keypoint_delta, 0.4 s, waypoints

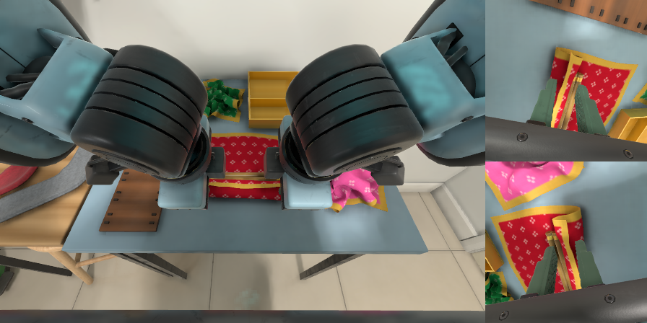R 73 300 175, -1 95 30, -1 30 -95, 24. L -67 298 176, 0 95 32, 0 -32 95, 24. Base. Head 0 54. Camera 364, 0 81 58, 100 0 0

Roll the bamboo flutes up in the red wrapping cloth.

R500529489499484526499494530 L501528490499483526499494530
